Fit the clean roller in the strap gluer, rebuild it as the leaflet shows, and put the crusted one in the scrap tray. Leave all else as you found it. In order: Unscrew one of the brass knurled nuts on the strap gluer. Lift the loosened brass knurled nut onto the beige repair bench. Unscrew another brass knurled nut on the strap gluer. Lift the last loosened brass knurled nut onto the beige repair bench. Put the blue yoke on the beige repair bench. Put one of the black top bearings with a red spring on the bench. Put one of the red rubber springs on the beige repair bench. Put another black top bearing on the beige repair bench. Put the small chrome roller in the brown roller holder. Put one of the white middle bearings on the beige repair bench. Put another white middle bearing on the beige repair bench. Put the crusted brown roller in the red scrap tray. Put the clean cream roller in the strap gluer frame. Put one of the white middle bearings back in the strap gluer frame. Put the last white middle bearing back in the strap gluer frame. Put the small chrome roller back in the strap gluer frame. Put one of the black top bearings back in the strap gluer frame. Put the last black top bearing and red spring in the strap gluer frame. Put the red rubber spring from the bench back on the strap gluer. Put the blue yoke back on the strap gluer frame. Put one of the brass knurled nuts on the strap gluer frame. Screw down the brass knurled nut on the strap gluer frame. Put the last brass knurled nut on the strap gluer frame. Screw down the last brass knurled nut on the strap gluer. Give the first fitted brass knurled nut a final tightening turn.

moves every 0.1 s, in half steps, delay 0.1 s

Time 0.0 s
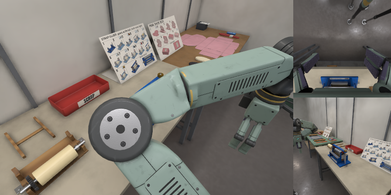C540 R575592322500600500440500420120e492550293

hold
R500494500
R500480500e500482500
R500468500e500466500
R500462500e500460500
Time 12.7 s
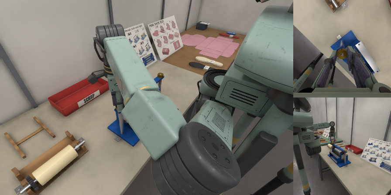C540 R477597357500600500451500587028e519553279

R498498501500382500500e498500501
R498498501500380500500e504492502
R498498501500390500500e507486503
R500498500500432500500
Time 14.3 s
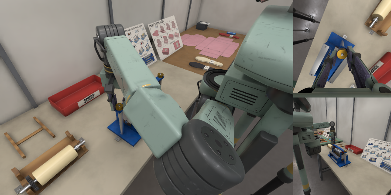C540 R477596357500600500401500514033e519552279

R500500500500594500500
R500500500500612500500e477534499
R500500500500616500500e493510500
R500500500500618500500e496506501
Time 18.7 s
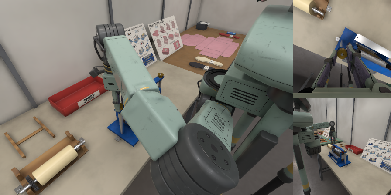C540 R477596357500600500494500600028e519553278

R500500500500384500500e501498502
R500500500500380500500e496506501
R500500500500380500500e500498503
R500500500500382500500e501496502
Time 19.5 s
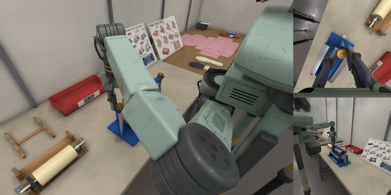C540 R477596357500600500400500509028e518553278

hold
R500500500500500500514
R500500500500504500508
R500500500499516498500
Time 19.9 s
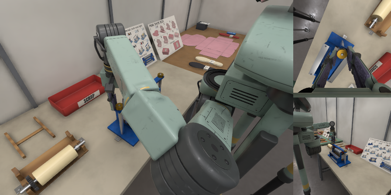C540 R477596357500600500400500509032e518553278

R500500500500556500500
R500500500500596500500e479534498
R500500500500612500500e486522501
R500500500500614500500e492508503
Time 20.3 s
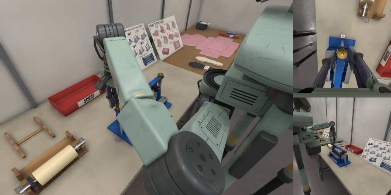C540 R477596357500600500424500565036e515559278

R500500500500616500500e500498500
R500500500500616500500e504492499
R500500500500614500500e500500500
R500500500500618500500e498502501
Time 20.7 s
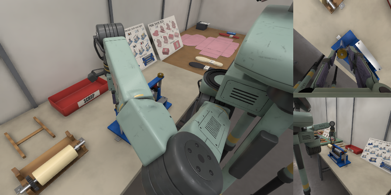C540 R477596357500600500502500600036e515558278

R500500500500616500500e501498502
R500500500500616500500e500502500
R500500500500616500500e496506501
R500500500500618500500e500500500
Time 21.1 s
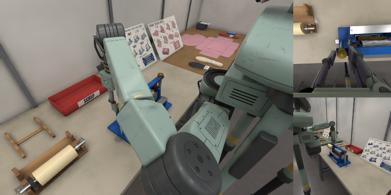C540 R477596357500600500578500562036e514559278

R500502500500618500500e504492499
R500500500500616500500e502498499
R500500500500616500500e497504500
R500500500500616500500e500502500
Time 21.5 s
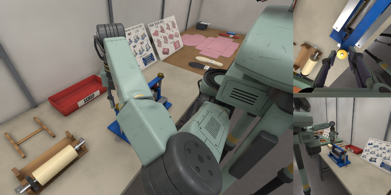C540 R477596357500600500597500477036e515559278

R500500500500614500500e500500500
R500500500500616500500e496506501
R500500500500616500500e498502501
R500500500499616498500e506490501
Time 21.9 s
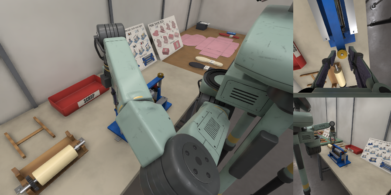C540 R477596357500600500545500411036e514559278

R500500500499616498500e504492499
R500500500500616500500e497504500
R500500500500616500500e497504500
R500500500500608500484e491514501
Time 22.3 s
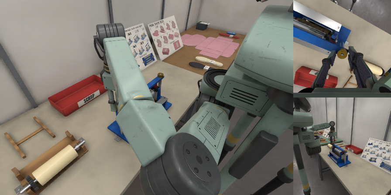C540 R477596357500600500458500409036e514559278

R500500500500568500500
R500500500500522500500
R500500500500460500500
R500500500500408500500e532450499
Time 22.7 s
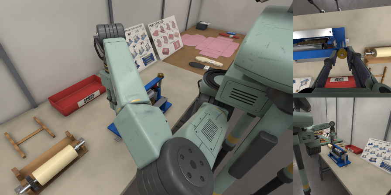C540 R477596357500600500443500418028e514560278

R500500500500384500500
R500500500500380500500e521464505
R500500500500382500500e501498502
R500500500500382500500e496504501
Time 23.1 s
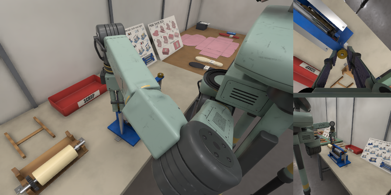C540 R477596357500600500529500404028e519553279

R500500500500384500500e496504501
R500500500500382500500e501496502
R500500500500384500500e501496502
R500500500500380500500e496506501
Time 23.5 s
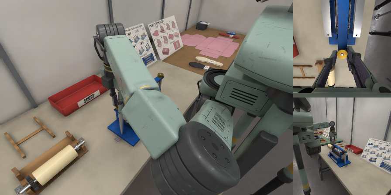C540 R476596357500600500593500462028e519552279

R500500500500382500500e497504500
R500500500500384500500e500500500
R500500500500380500500e503496500
R500500500500382500500e500500500
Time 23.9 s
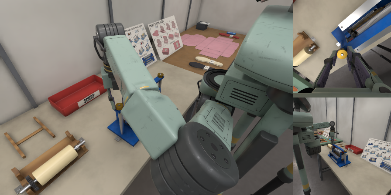C540 R476596357500600500588500548028e518552279

R500500500500380500500e500500500
R500500500500384500500e500500500
R500500500500382500500e503496500
R500500500500384500500e500500500
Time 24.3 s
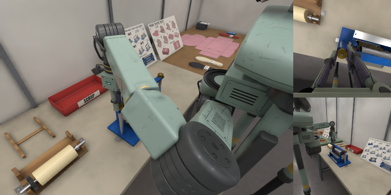C540 R476596357500600500516500599028e519552279

R500500500500382500500e496506501
R500500500500382500500e500500500
R501500502500382500500e501498502
R501500502500382500500e498500501
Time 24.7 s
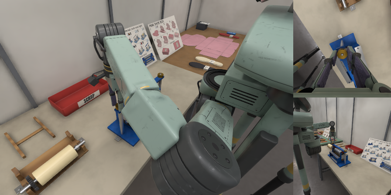C540 R477596357500600500434500575028e519552279

R500500500500380500500e497502502
R500500500500390500500e498500501
R500500500500432500500e497502502
R500500500500478500500
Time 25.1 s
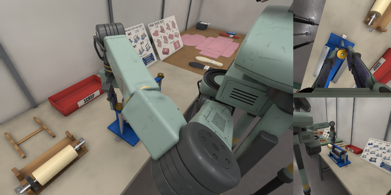C540 R477596357500600500401500510028e519553278

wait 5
R500502500
hold
hold
R500502500500504500514
R500502500500516500508
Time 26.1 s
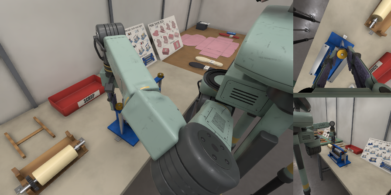C540 R477596357500600500400500510028e518553278

R500502500500556500500
R500500500500594500500e477532502
R498500501500610500500e484522502
R500500500500614500500e494508502
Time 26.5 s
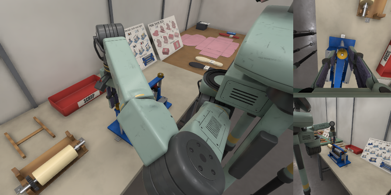C540 R476596357500600500424500565036e515559278

R500500500500616500500e500498500
R500500500500618500500e498500501
R500500500500618500500e498500501
R500500500500614500500e503496500
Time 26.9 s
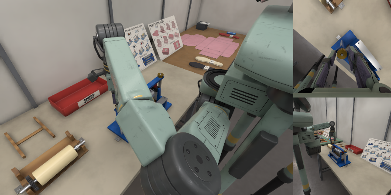C540 R476596357500600500502500600036e514559278

R500500500500618500500e504494499
R500500500500614500500e499502498
R500500500500616500500e497504500
R500500500500618500500e500500500
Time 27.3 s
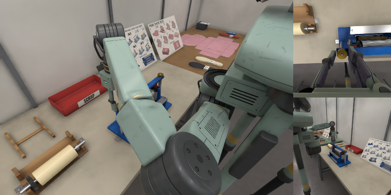C540 R476596357500600500585500553036e514559278

R500500500500618500500e504492502
R500500500500618500500e502498499
R500500500500614500500e497506500
R500500500502616499500e500502500
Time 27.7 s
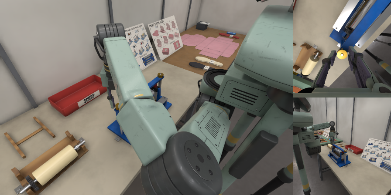C540 R477596357500600500598500479036e515559278

R500500500500618500500e500500500
R500500500500614500500e496506501
R500500500500614500500e498502501
R500500500500616500500e506490501
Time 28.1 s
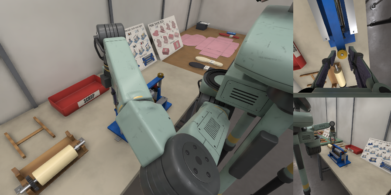C540 R476596357500600500545500411036e514559278

R500500500500616500500e502492503
R500500500500616500500e495504504
R500500500500616500500e498502501
R500500500500610500484e491512501
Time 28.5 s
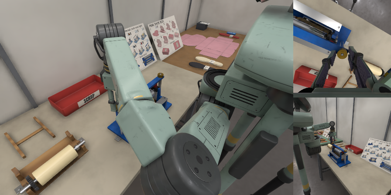C540 R476596357500600500460500409036e515559278

R500500500500572500500
R500500500500524500500
R500500500500458500500
R500500500500406500500e531448502
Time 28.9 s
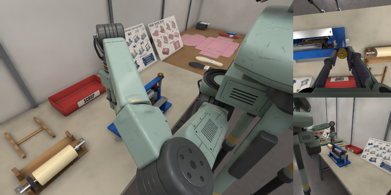C540 R476596357500600500444500417028e514560278

R500500500499386498500
R500500500499382498500e520466503
R500500500500384500500e502500499
R500500500498382501490e497504500
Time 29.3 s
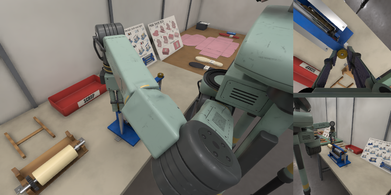C540 R476596357500600500528500404028e519552279

R501500502498382501500e498500501
R501500502500382500500e503496500
R501500502500382500500e500498500
R501500502500380500500e494508499
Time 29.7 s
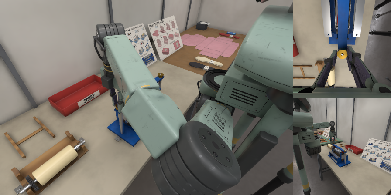C540 R476596357499600499593500463028e519552279

R501500502502384499500e497504500
R501500502502384499500e502500499
R501500502500380500500e502498499
R501500502500384500500e499504498
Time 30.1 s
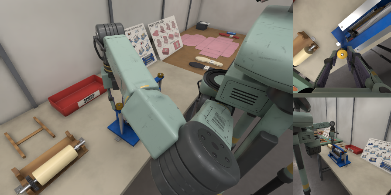C540 R476596357500600500587500549028e518552279

R501500502501382502500e496510498
R500500503500380500500e498500501
R500500503500382500500e504492502
R498500501500380500500e503496500
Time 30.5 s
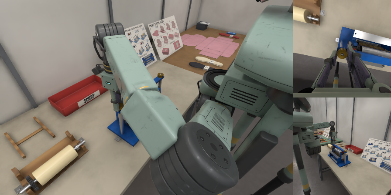C540 R477596357500600500516500599028e519552279

R498500501498382501500e496506498
R498500501498384501500e500498500
R498500501498384501500e503494500
R498500501498380501500e500498500
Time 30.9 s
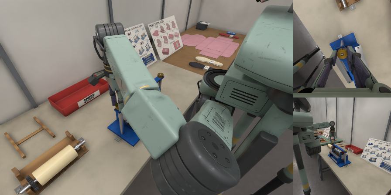C540 R477596357500600500433500574028e519552279

R498500501500382500500e497504500
R500500500500388500500e497504500
R500500500500430500500
R500500500500476500500e498502501
